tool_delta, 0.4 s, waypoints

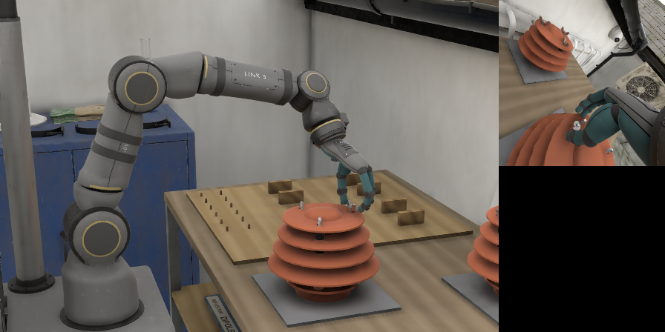R 182 457 1317, 2 100 1, 62 -1 -79, 34, tips 11 16 105, 20 62 106, 6 63 105. Base. Camera 628, 0 28 96, 100 1 0

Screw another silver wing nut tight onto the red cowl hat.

R509486461500500487501t502500500i500500500m499501500 B500500500
